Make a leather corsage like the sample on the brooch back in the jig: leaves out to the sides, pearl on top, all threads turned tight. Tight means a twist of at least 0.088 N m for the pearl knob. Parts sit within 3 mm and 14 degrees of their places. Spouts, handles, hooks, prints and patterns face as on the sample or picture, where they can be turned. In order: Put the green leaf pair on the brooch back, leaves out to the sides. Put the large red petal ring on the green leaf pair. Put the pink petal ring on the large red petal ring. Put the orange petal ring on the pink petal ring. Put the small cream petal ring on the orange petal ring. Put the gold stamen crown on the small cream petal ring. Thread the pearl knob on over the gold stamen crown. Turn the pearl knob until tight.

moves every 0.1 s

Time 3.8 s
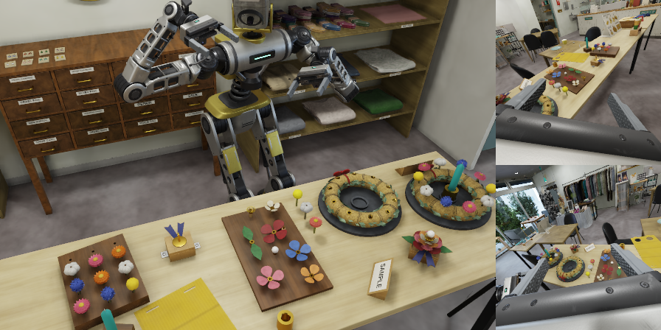C538 R482619541571522433431507428110e401663562 L548671564456529415423536553110e606710644

hold
R500498500 L500498500
R500492500e500492500 L500492500e500492500
R500484500e501484499 L500484500e500484500
R500477500e498476502 L500477500e500478499
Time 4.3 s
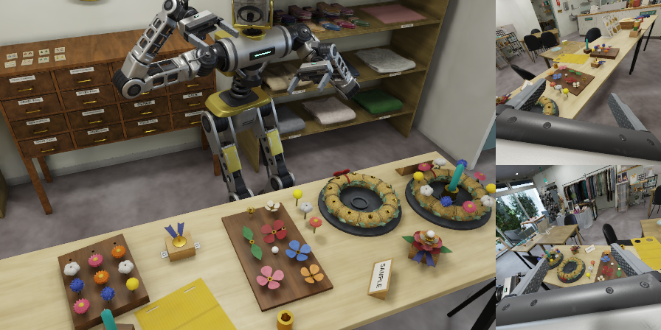C538 R482614541571521433431507428110e400660563 L548666564456529415423537553110e606706644

R500474500e496472506 L500474500e501476497
R500475500e497474504 L500475500e501476497
R500478500e500479501 L500479500e500479499
R500480500e500480500 L500480500e500480500
R500480500e500480500 L500480500e500480501
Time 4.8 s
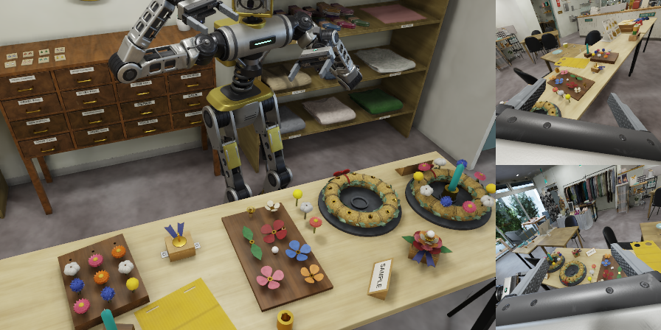C538 R482602541571522433431507428110e399646564 L548654564456529415423536553110e606694643

R500480500e501480499 L500480500e500480501
R500481500e501481499 L500481500e500480501
R500484500e503485495 L500484500e499482503
R500491500e506493492 L500491500e499488505
Re504499494 Le499496504
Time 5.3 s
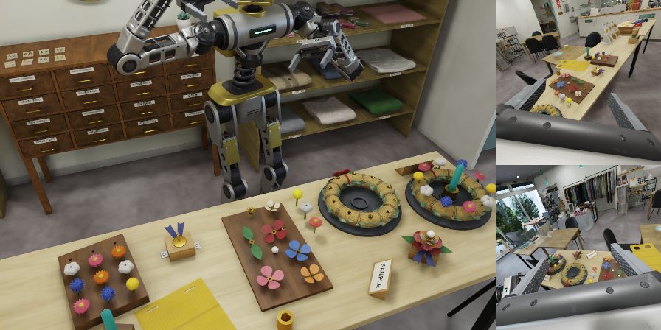C538 R482594541571522433431506428110e400638562 L548646564456529415423536553110e606684644

L500500500
hold
hold
hold
B500500496
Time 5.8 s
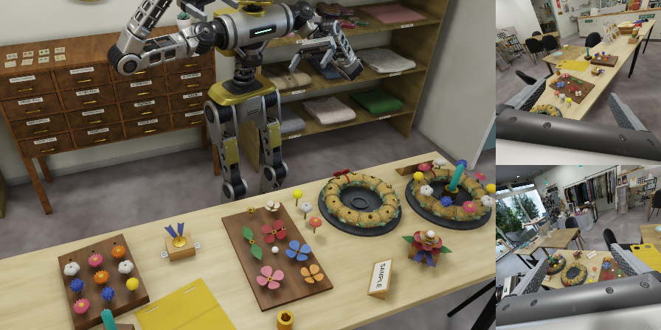C538 R482594541571522433431507428110e401639562 L548646564456529415423536553110e606684644

B500500487
B500500474
L499500500 B500500461
R499500500 B500500450
L499500500 B500500440
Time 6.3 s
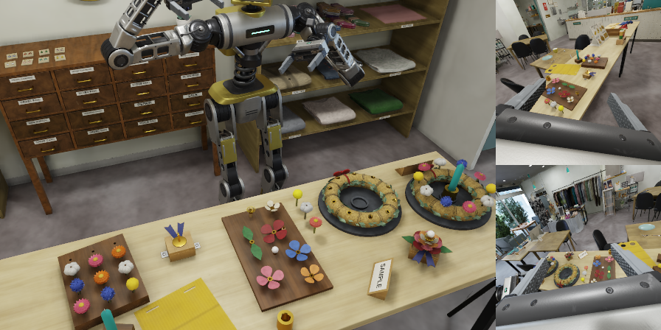C538 R468594544562522425422507438110e392639573 L536646558445529422431536562110e605684633

R499499501 B500500432
B500500427
L499499500 B500500424
B500500423
L500500500 B500500424
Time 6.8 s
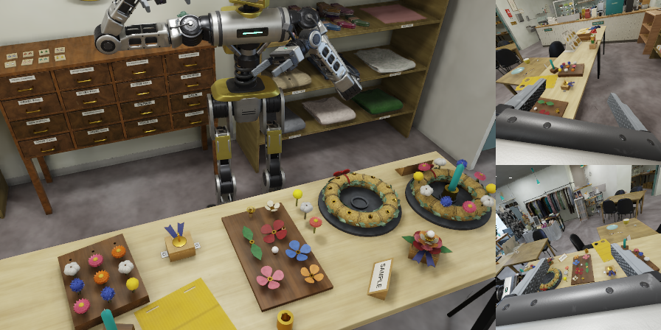C538 R440594557539522410408507462110e375639605 L509646551426529440451536579110e596684605

B500500428
R500500500 B500500434
B500500443
B500500453
B500500464
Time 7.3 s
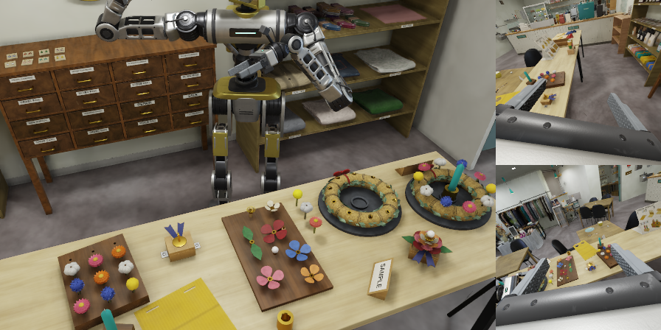C538 R422594571519522404402507482110e369639634 L488646551414529457469536588110e583684584

R501500499 L501500500 B500500477
B500500490
R501500499 L502500499 B506500503
R501500499 B518500514
B532501525
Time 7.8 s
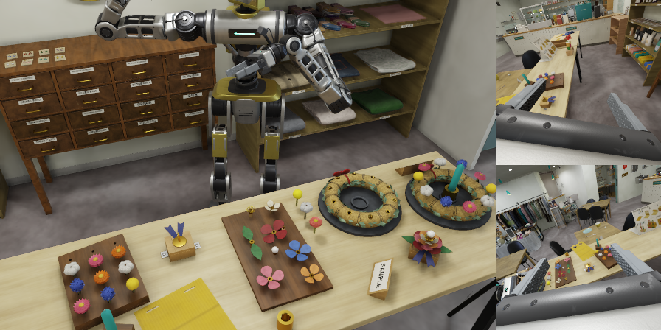C538 R421593568518521404402506483110e368638635 L488646547414529457469537588110e582684579

B544501534
B553502541
B560502546
R501500498 B563503549
B563503549
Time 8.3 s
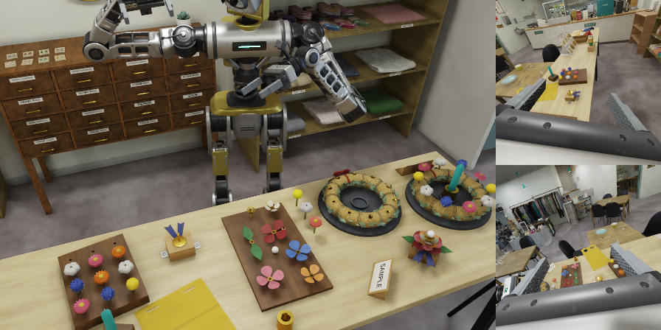C538 R436594524534522408406507467110e371638587 L505646516422529444455536582110e592684564

B560503547
B554502542
B545502535
R499500502 B534501527
B521500517
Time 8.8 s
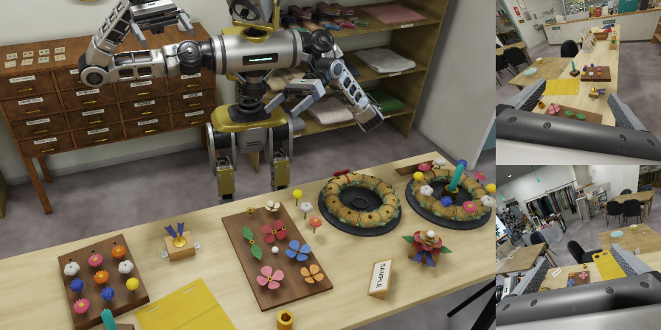C538 R453594492546522414411507455110e382638542 L523646493430529434445536575110e603684551

L499499502 B508500507
R498499504
hold
hold
hold
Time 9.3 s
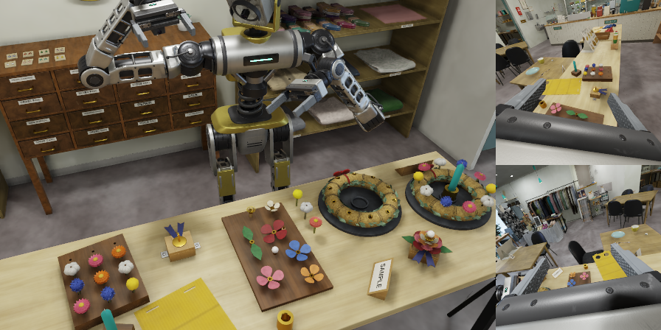C538 R453594492546522414411506454110e383638539 L523646493431529434444536575110e604684551

R500500499
hold
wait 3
R503501500500498501500
R507503500500496502500
R510505500501494503500
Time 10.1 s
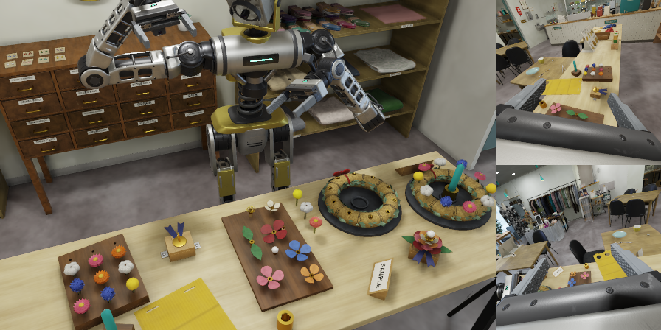C538 R455594492548522415413505452110e383638539 L523646493431529434444537575110e604684550

R514507501501492504500
R519509501501489504500
R523511502501486505500e501503495
R525512504501484505500e503503493 Le500499502
R528512506500482504500e501503493
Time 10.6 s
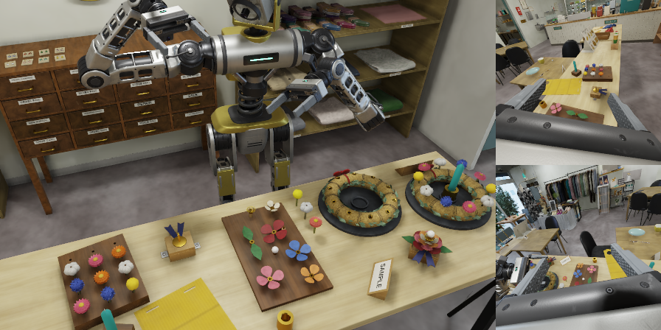C538 R465599493563528428425500434110e383638538 L523646493431529434444537575110e604684551

R530512507500480503500e502503495 Le500501498
R530511509500478502500
R531510511500477500500e501502494
R531508512500478498500e501501494
R530506513500478495500e502500494
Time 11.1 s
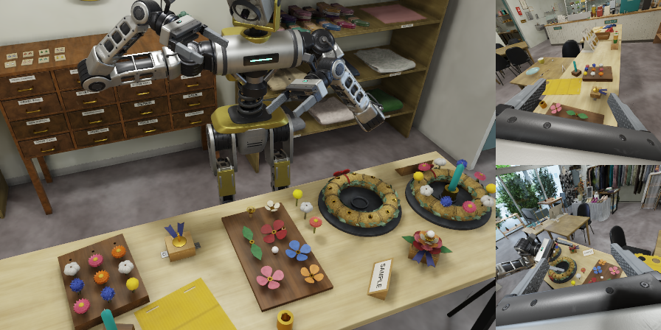C538 R481605498586530458456498410110e384639535 L523646493431529434444536575110e604684551

R529503512500479492500e502501494
R526500509500481490500e502502494 Le500500500
R523497506500483488500e502501493
R520496501500486486500e502501494
R518495495501491484500e502500494
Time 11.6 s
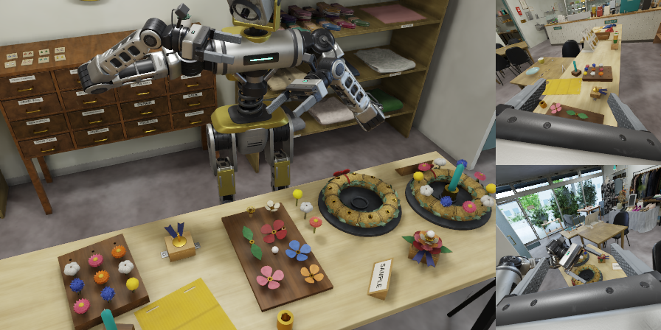C538 R495605502599511489489503401110e386640532 L523646493431529434444536575110e604684551

R515496489502495484500e502500494
R512498482503499484500e502501494
R510503474505504485500e502501494
R508509467506508488500e502500494
R505516461506512491500e502499494
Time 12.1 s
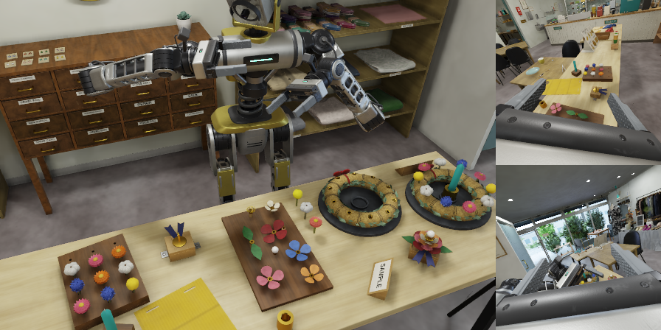C538 R502606491598485487489513401110e388640528 L523646493431529434444536575110e604684551

R503525458507515494500e502500495
R500534456508517498500e502500495
R498542456508518503500
R495550459509519507500e502498496
R491557463509519510500
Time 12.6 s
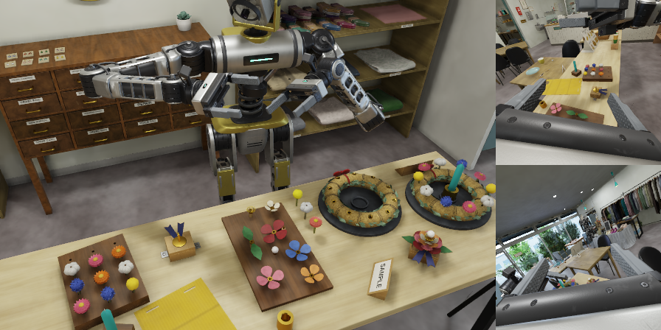C538 R502624468589488456460526412110e389640526 L523646493431529434444537575110e604684551

R488564468510518514500
R486565474510516516500
R483567481510514518500
R480567487510512520500
R479564493510510520500
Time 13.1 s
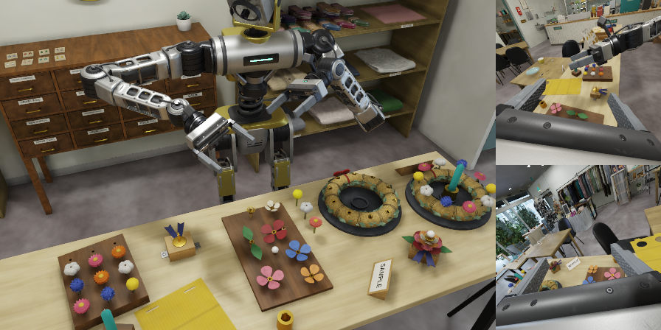C538 R493659456571522434430523432110e390639524 L523646493431529434444536575110e604684551

R478560499510508520500
R477555503510506519500
R478548506510504518500
R479542507509503516500e501497497
R482536508508502514500e502496498 Le500499500
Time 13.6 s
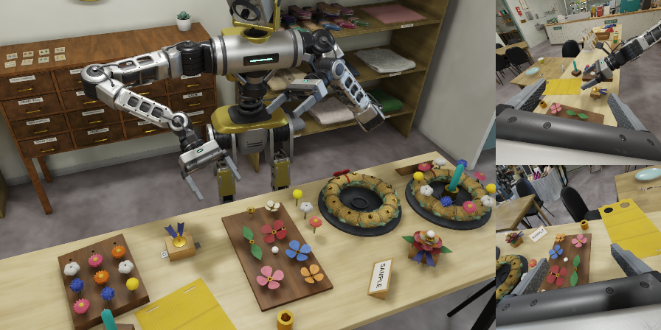C538 R482687457551555434418508443110e390639523 L523646493431529434444536575110e604684551

R484529508507501511500e500498498
R487522508505501509500e500500499
R490515506504501507500e500499499
R495509504e500499499
R498504501501500501500
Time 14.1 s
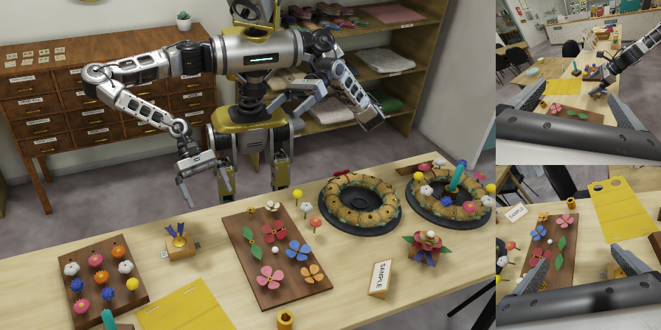C538 R475698460541567438417500445110e391638523 L523646493431529434444536575110e604684551

hold
R500500500
hold
R501500500500500500460
R506505499500499500460
R512511497500498500460
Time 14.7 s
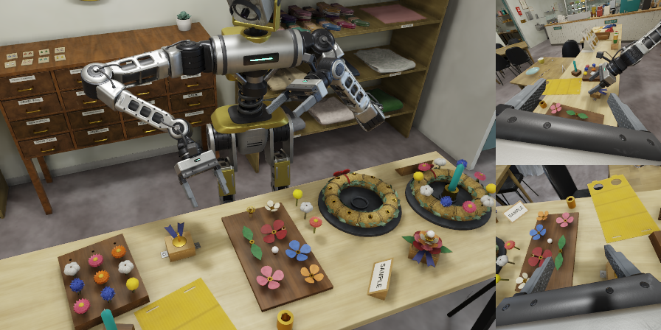C538 R476699460542567439417500444074e391638522 L523646493431529434444537575110e604684551

R521519494500497500460
R529526492500495500462
R535531492500494500500
R536533491500494501500
R535532492500494500500
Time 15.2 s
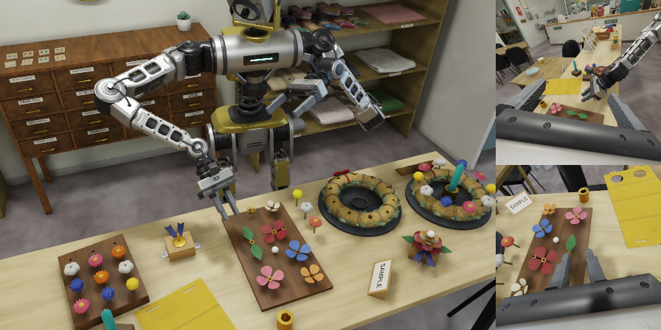C538 R491713456546568443422500437026e404644508 L523646493431529434444537575110e604684551

R533530492500495500500
R525523494500496500500
R517515496500497500500
R508508498
R503503499
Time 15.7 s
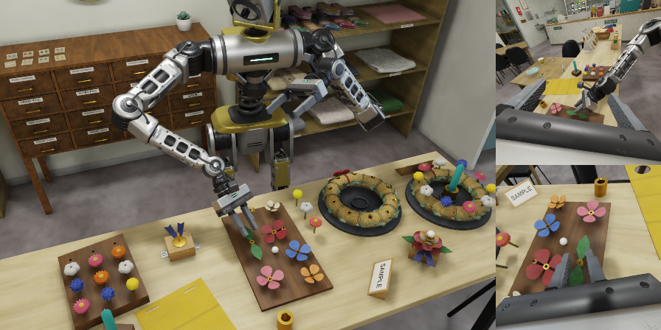C538 R503724454550568446427500432026e415651501 L523646493431529434444537575110e604684551

hold
hold
R502507500
R504514499
R504515499
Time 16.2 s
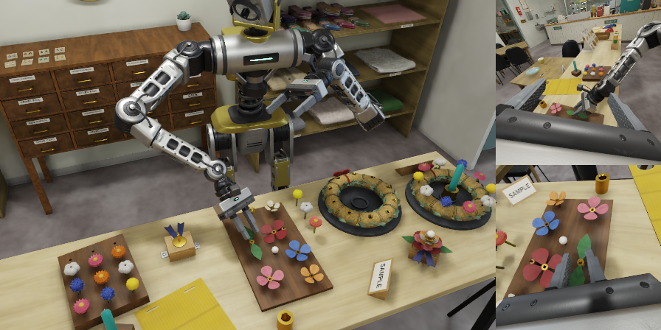C538 R505728453550568446427500432026e417654500 L523646493431529434444536575110e604684551

R502512500
R501510501
R500510500
R500509499
R500508500
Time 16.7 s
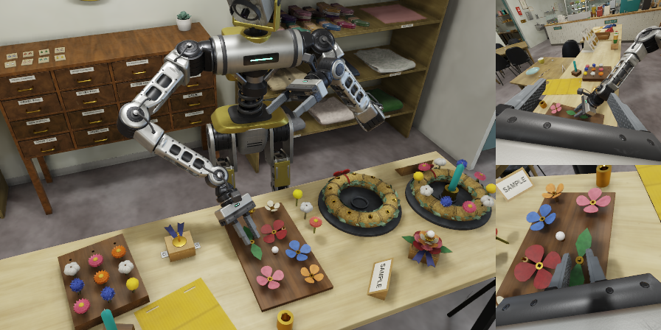C538 R505733453550568446427500432026e419658500 L523646493431529434444536575110e604684551

R500505500
hold
hold
R500500501500500500483
hold
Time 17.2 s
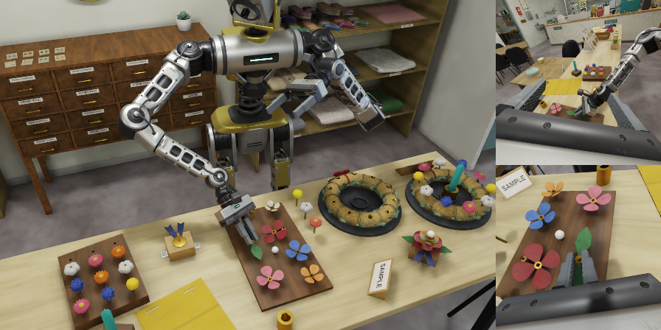C538 R505734453550568446427500432012e419659500 L523646493431529434444536575110e604684551

R500500500
hold
hold
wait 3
R500490500
R499480500500501500500
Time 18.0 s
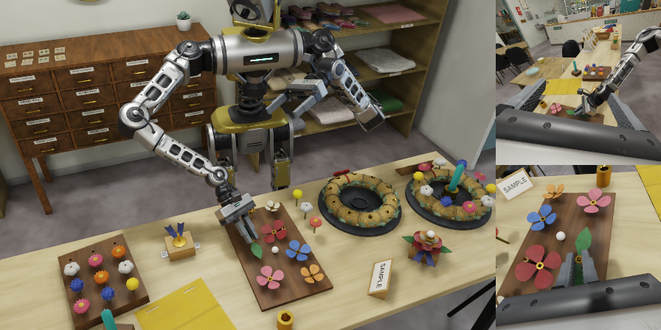C538 R505731453550568446427500432013e418658500 L523646493431529434444536575110e604684551

R496473498500504500500
R493473497500508500500
R490475496500513500500e496487499
R487480495500516500500
R485486495500518500500
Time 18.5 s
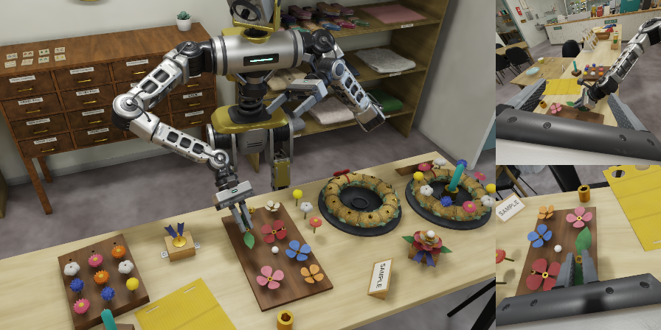C538 R500719451538568437414500449013e416651500 L523646493431529434444536575110e604684551

R484490495500518500500
R485494495500518500500
R486497495500518500500
R486499496500518501500
R485499497500518501500
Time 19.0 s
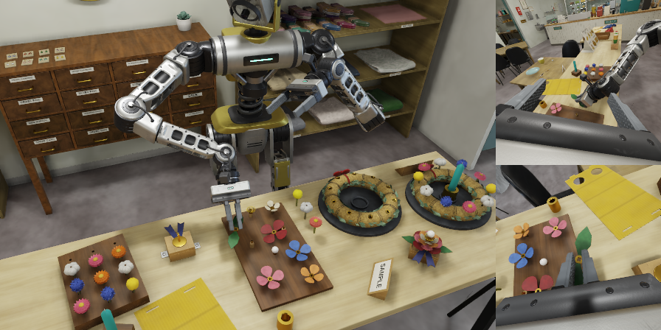C538 R492716449515568428402500480013e417652499 L523646493431529434444536575110e604684551

R485499497500518500500
R485500497500518500500
R486500497500518500500
R486500497500518500500
R485501497500518500500
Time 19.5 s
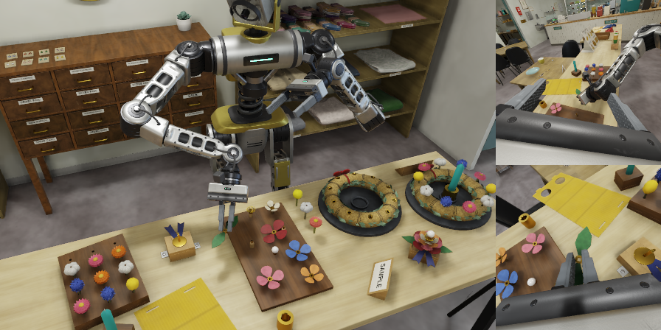C538 R484716447490568427401500513013e422655498 L523646493431529434444536575110e604684551

R486501498500518500500
R486501498500518501500
R486501498500518501500
R486502498500518500500
R486502498500518500500
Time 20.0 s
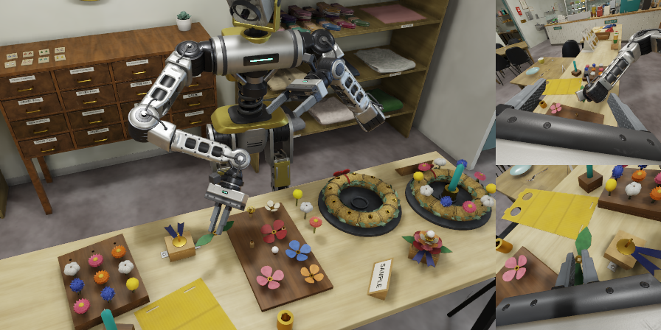C538 R477717446467568434411500545013e427658496 L523646493431529434444536575110e604684551

R486502499500518500500
R486502499500517500500e510502497
R487502499500517500500
R488501499500515500500
R491501500500512501500
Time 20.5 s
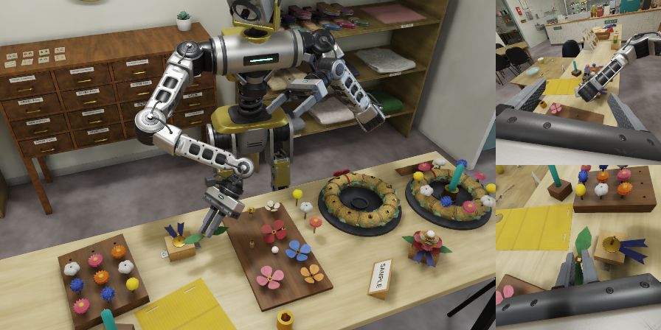C538 R470718446448568448428499570013e432660495 L523646493431529434444536575110e604684551

R494501500500508500500
hold
R499500500500501500500
R499500500
hold
R499500500
R493500502
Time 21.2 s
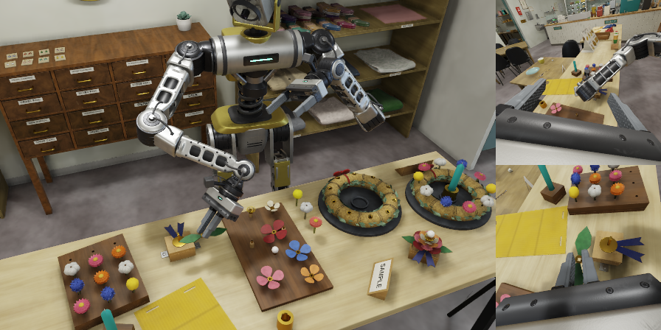C538 R468718446446568450432499573013e433660495 L523646493431529434444536575110e604684551

R485500505
R474501509
R466501512
R466501512500501500500
R471502510
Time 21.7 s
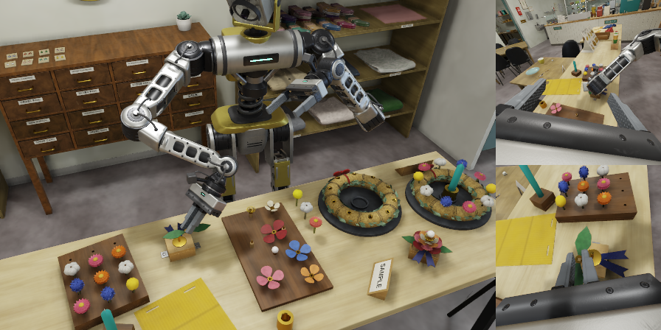C538 R455718450446568450432500573013e420659500 L523646493431529434444537575110e604684551

R481506506
R490509503
R496506501
hold
R500500500
